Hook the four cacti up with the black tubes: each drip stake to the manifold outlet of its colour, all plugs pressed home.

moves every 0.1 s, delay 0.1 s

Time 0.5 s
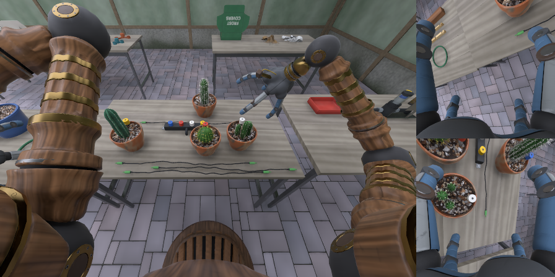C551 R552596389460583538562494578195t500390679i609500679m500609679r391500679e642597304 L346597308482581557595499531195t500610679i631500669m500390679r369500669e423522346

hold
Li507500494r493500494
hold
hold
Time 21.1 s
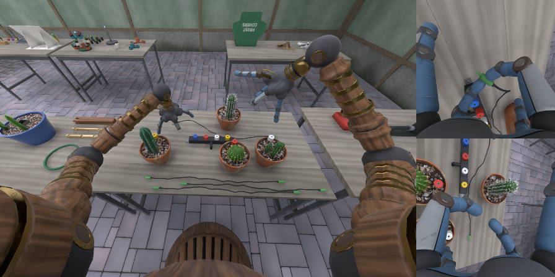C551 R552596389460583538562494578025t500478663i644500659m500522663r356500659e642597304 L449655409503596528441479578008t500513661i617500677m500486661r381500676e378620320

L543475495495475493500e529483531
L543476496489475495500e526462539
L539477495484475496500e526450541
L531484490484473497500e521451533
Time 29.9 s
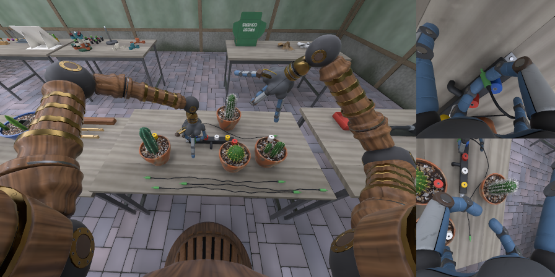C551 R552595389460583538562494578025t500478663i644500659m500522663r356500659e642597304 L476674388500600500400500503008t500514662i616500677m502486661r383500677e395551346

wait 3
Lt500490493i502500499m498516489r498500499
Lt500484487m498524480
Lt500483486i501500500m498525479r500500499
Li499500500r501500500
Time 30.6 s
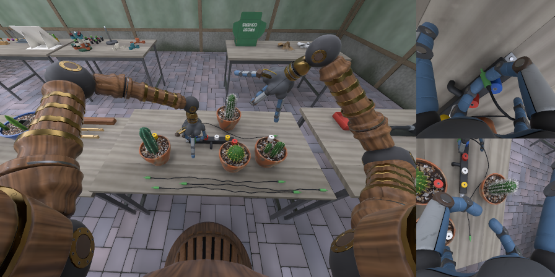C551 R552595389460583538562494578025t500478663i644500659m500522663r356500659e642597304 L476674388500600500400500503008t500513662i618500676m502486661r382500676e395551346

L499497500i498500501r502500501
L499493499
L499486499501498500500e503491500
L499476499503496501500
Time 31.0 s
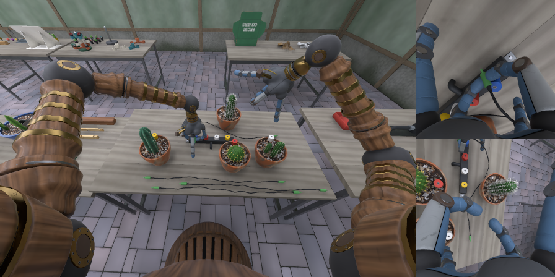C551 R552595389460583538562494578025t500478663i644500659m500522663r356500659e642597304 L476671388500600501400500502007t500513662i616500677m502486661r384500677e395548345

L500473502508492502500
L500480507513487503500
L500489511517484503500
L499497512518484503500
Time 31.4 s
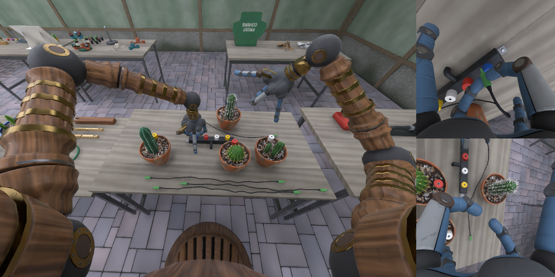C551 R552595389460583538562494578025t500478663i644500659m500522663r356500659e642597304 L476662392495598518401497484007t500513662i616500677m502486661r384500677e397538344

L500501510516486502500e510504505
L500504506511490501500e503515505
L499504503506495500500e498516503
Le501509502
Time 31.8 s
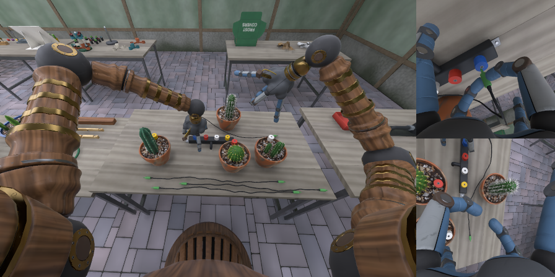C551 R552596389460583538562494578025t500478663i644500659m500522663r356500659e642597304 L476664396489594533405500469007t500513662i616500677m502486661r384500677e399541346

L499500499501500500500
hold
hold
hold
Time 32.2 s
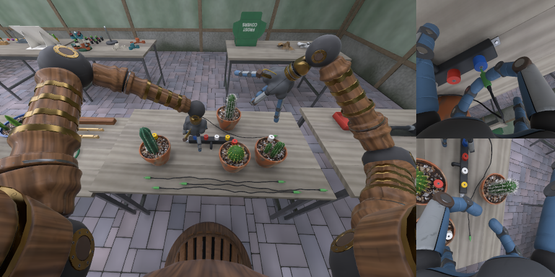C551 R552595389460583538562494578025t500478663i644500659m500522663r356500659e642597304 L476664396489593534405500469007t500513662i616500677m502486661r384500677e399541346

L498501500501500500500
L498502501502500500500
L498502500
L499502499
